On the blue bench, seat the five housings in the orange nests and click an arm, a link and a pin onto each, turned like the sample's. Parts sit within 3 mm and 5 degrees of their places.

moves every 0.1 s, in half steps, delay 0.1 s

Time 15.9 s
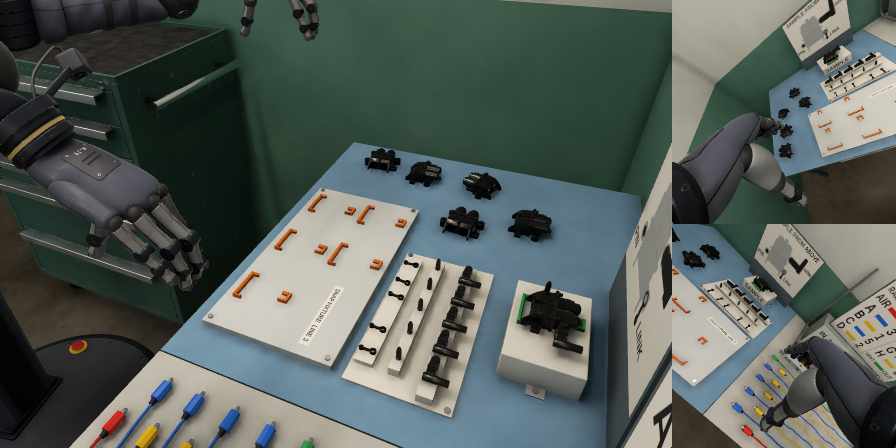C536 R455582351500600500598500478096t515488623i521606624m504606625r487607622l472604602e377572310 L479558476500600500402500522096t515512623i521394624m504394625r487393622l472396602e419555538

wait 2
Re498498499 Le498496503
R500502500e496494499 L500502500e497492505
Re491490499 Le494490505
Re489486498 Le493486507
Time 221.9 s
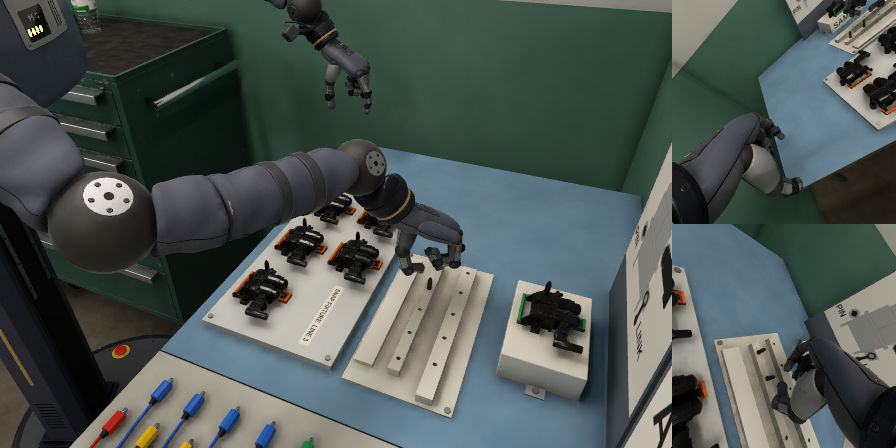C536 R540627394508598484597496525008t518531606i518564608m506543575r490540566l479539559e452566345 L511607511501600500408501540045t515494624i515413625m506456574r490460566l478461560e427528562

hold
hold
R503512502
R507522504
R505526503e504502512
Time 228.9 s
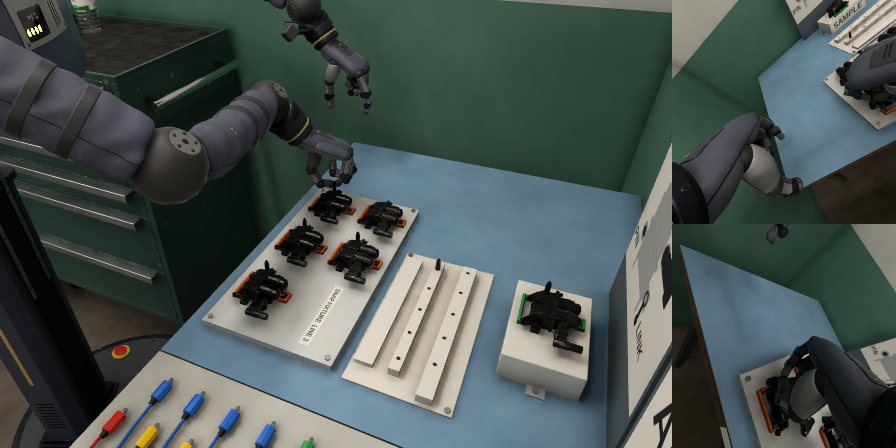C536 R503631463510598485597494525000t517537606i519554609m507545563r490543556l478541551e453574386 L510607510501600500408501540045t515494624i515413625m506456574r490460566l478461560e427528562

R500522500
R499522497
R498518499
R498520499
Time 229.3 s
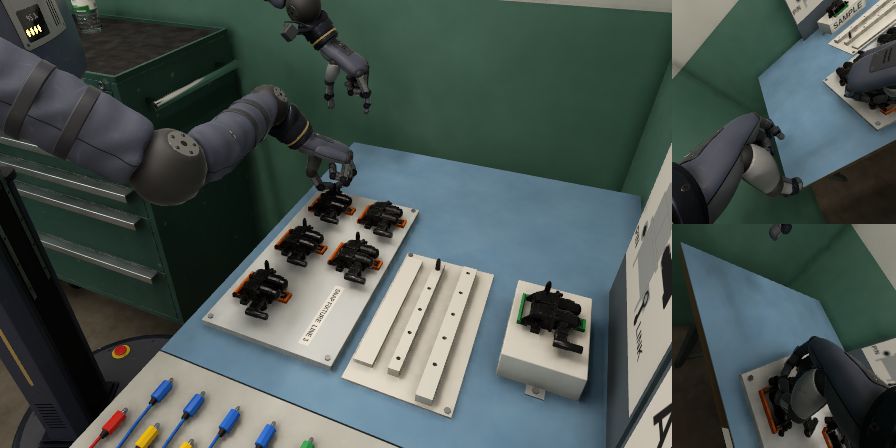C536 R503632463511598486597493525000t517537606i519554609m507545563r490543556l478541551e453575386 L510607510501600500408501540045t515494624i515413625m506456574r490460566l478461560e427528562

R500522500t504520488i505480484
hold
hold
R499518497
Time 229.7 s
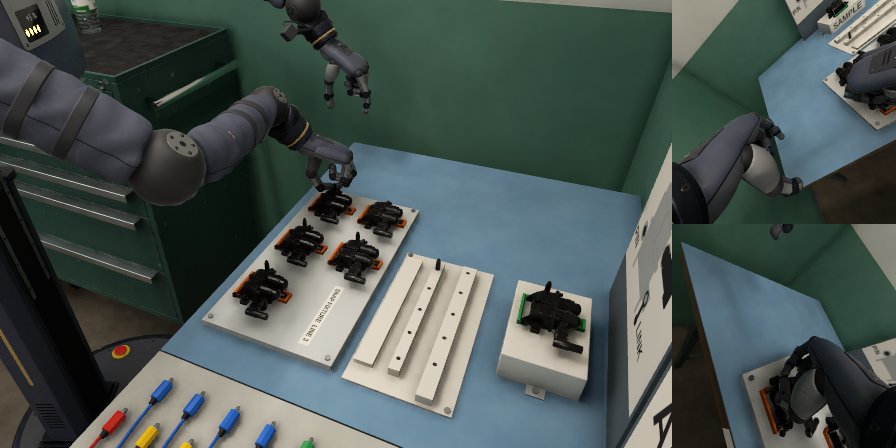C536 R503633463511598486597493525000t517537605i519554608m507545563r490543556l478541551e453575386 L510607510501600500408501540045t515494624i515413625m506456574r490460566l478461560e427528562

Rt503519490i504482487
R499510497t501509496i502491495
R499502497t500499500i500500501
R498496499t500498500i500501500
R498494499t500496501i499503500
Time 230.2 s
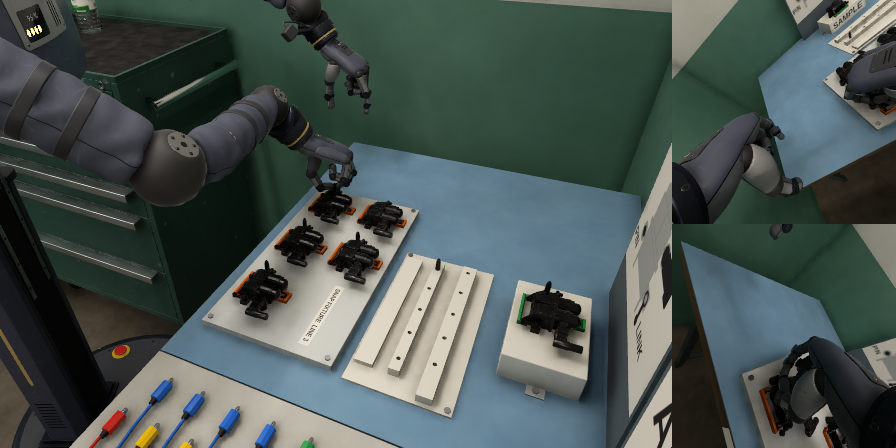C536 R503632463510598485597494525000t517535605i519555609m507545563r490543556l478541551e453575386 L511607511501600500408501540045t515494624i515413625m506456574r490460566l478461560e427528562

R500494500t500496500i499504499
Rt500494501i498509499m500499504r500498502l500499502
Rt500497500m500499506r500499504l501498505
Rt500500501i499504500m500500506l500499504
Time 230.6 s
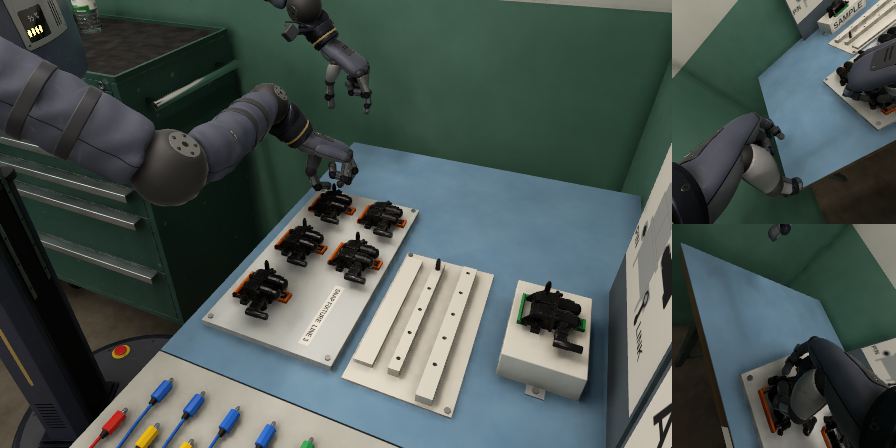C536 R503632463510598485597494524008t517530606i518562608m507544565r490541557l478541552e453575386 L511607510501600500408501540045t515494624i515413625m506456574r490460566l478461560e427528562

R501500498m500500506r500499506
R508476488m500499505l500500502e512486486
R518446474r500499505e523474470
R541448443r500500502
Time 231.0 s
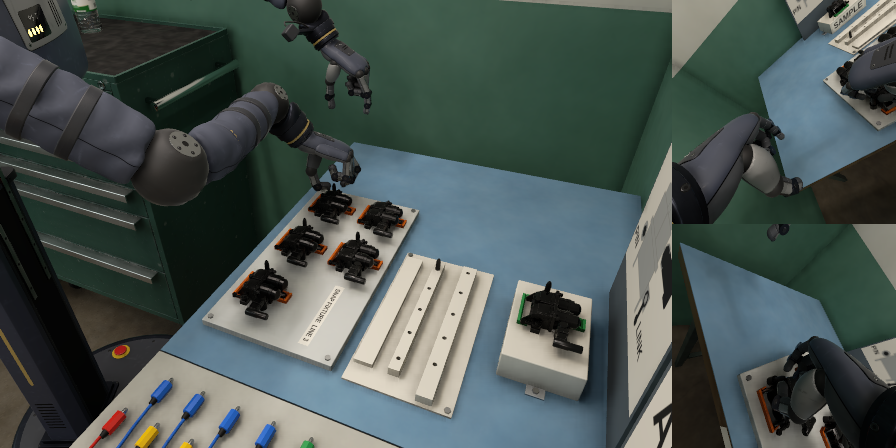C536 R505628461510598485597494525008t517531607i518564608m507544573r490540564l478540556e455572383 L511607511501600500408501540045t515494624i515413625m506456574r490460566l478461560e427528562

R562472412t500499500m499500501l500500502
R579492391501500503500r500500501
R584498388e509476426
R582500389499500502500l501500501e507472432
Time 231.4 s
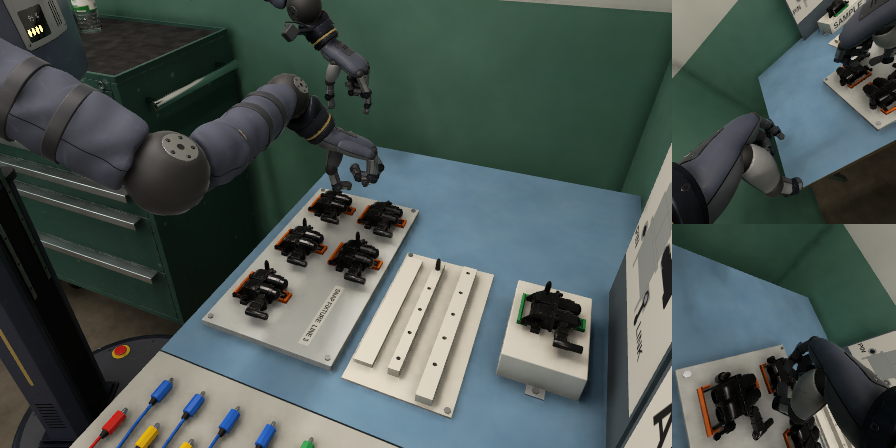C536 R520623440509599485597495525008t517530607i518564608m506543574r490540566l478540558e458568367 L511607510501600500408501540045t515494624i515413625m506456574r490460566l478461560e427528562

R580498390e503476442
R580500390e502476448
R580502390499500502500l500499501
R570512405
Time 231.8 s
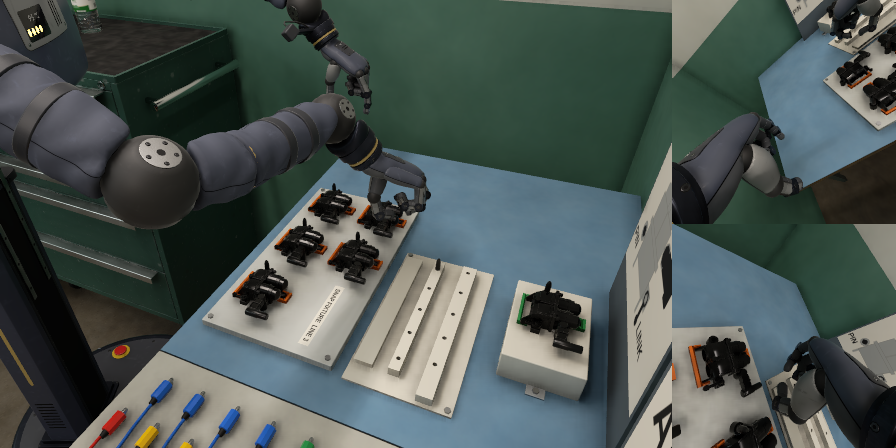C536 R538623416508598484597496525009t517530607i518564608m506543574r490540566l479539559e459562356 L511607511501600500408501540045t515494624i515413625m506456574r490460566l478461560e427528562

R552526427
R530524460
R510512485
hold
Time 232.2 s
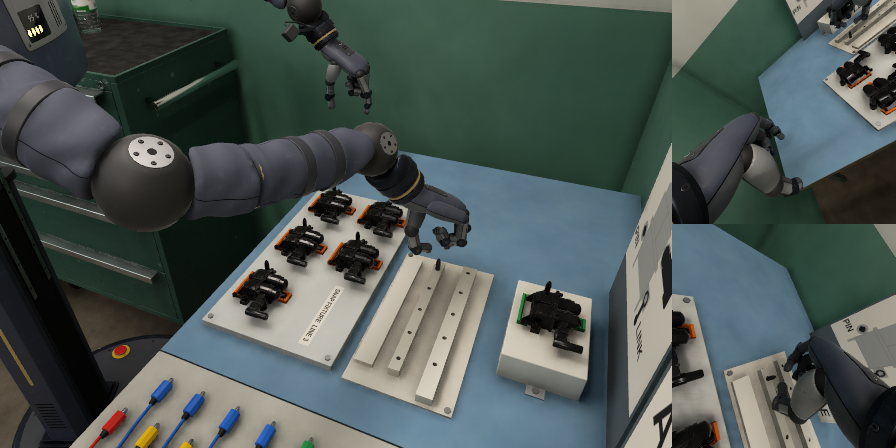C536 R545627406507599484597497525009t517530607i518564608m506543574r490540566l478539560e459562355 L511607510501600500408501540045t515494624i515413625m506456574r490460566l478461560e427528562

hold
R503510502
R505522503
R505528503
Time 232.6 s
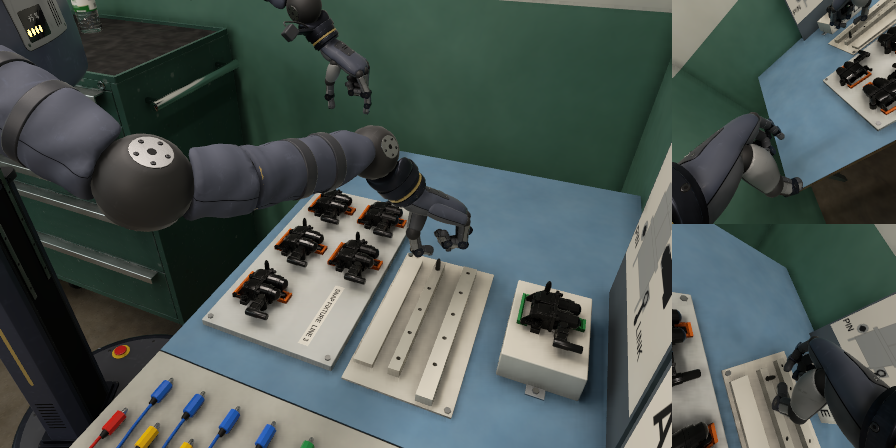C536 R546629406508598484597496525009t517530607i518564608m506543574r490540566l478539560e459563357 L511607510501600500408501540045t515494624i515413625m506456574r490460566l478461560e427528562

R503526502
R502520501
R502514501
R500510500
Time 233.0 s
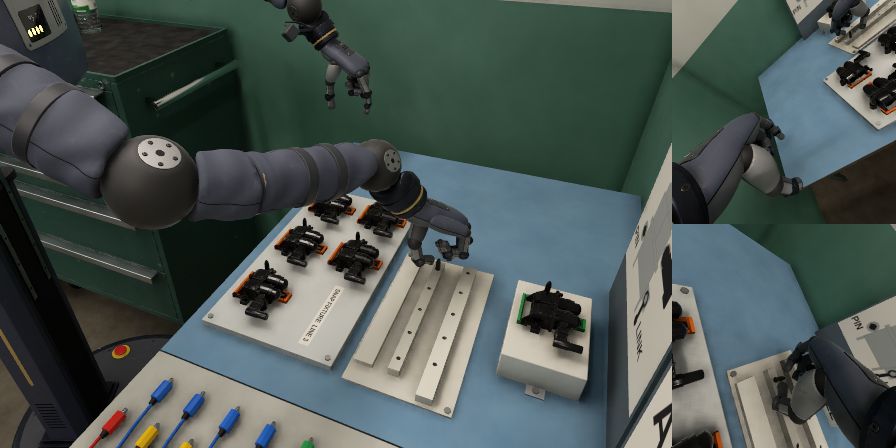C536 R547634406508598484597496525009t517530607i518564608m506543574r490540566l478539560e458564360 L511607511501600500408501540045t515494624i515413625m506456574r490460566l478461560e427528562

hold
hold
hold
Rt501505500i501495500
hold
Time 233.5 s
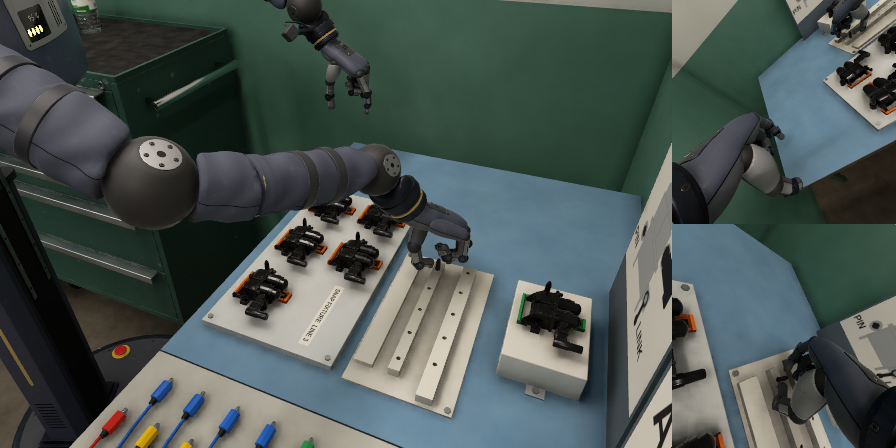C536 R546634407508598484597496525008t517530607i518564608m506543574r490540566l478539560e458565360 L511607511501600500408501540045t515494624i515413625m506456574r490460566l478461560e427528562

Ri500495500
Rt500502500i500495500
Ri501495500
Rt500502500i501494500
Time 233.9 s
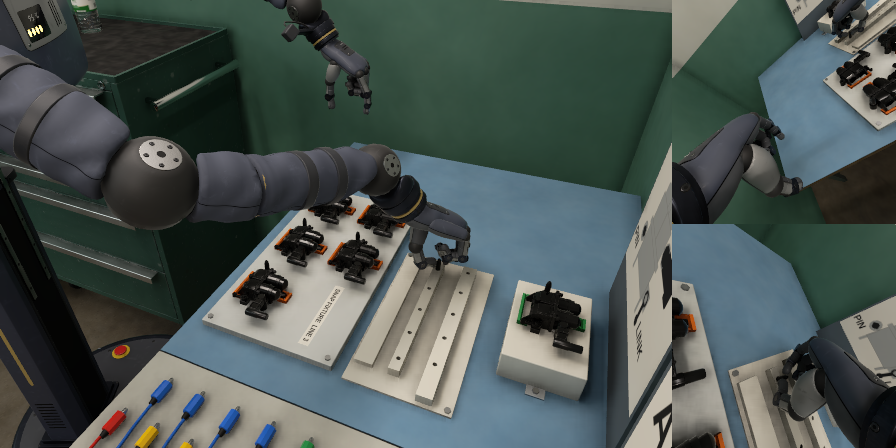C536 R546634407508598484597496525000t518535607i519557609m506543574r490540566l478539560e458565360 L511607511501600500408501540045t515494624i515413625m506456574r490460566l478461560e427528562

Rt500502500i501494499
Rt500500498i500498498r500500499l500500499
Rt500502497i500497497m501500497r500500497l501500497
hold
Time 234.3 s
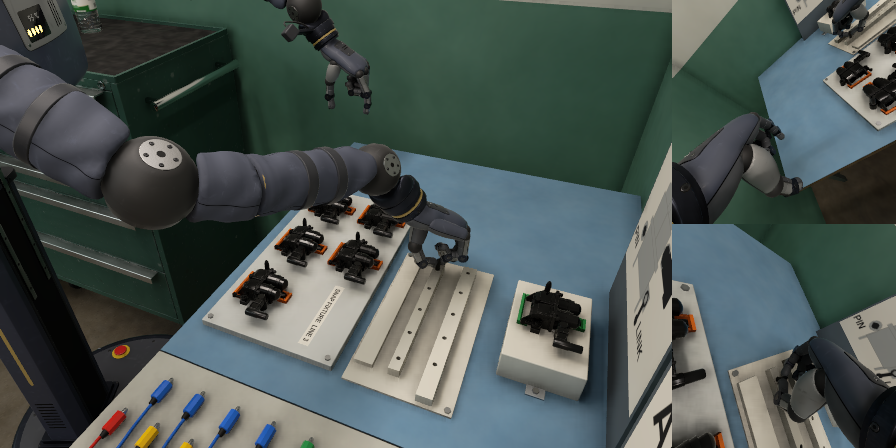C536 R546634407508598484597496525000t518535606i519554608m506543574r490540566l478539559e458565360 L511607511501600500408501540045t515494624i515413625m506456574r490460566l478461560e427528562

Rt501505499i501496499m500500497r500500497l501501497
Rm500500497r500500497l501500497
Ri501496498m500500497r500500497l500500498
Rm500500497r500500497l500500498
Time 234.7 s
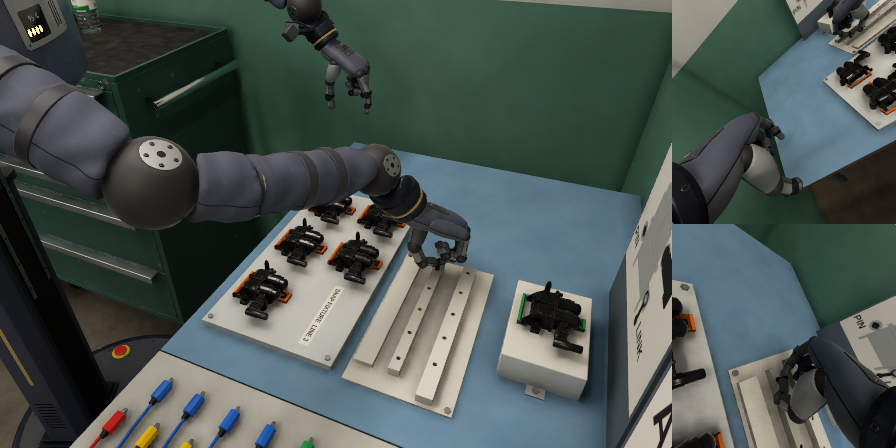C536 R546634407508598484597496525000t518536606i519554609m507543569r490540561l479539555e458565360 L511607511501600500408501540045t515494624i515413625m506456574r490460566l478461560e427528562

hold
R500496500t501509495i502492494m500501498r500501499l500501499
R500486500t502516491i503485490
R498464503t503520486i503481485m500501498r500501499l500501499
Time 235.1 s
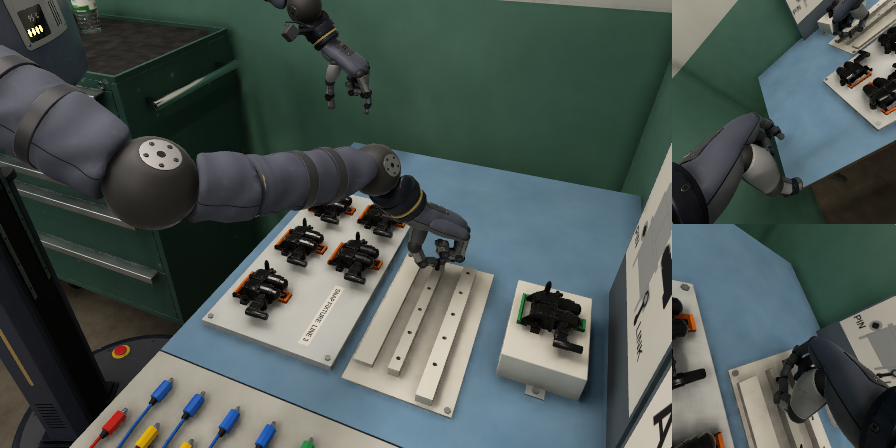C536 R546634407508598484597496525000t518536606i522554608m506544566r490540560l479540554e458564359 L511607511501600500408501540045t515494624i515413625m506456574r490460566l478461560e427528562

R495438511m500501498r500501498l500501498e509474480
R488434535t503521486i504480484m500500498
R474454570500500500500i505480485m500500498r500501498
R465478597l500501499
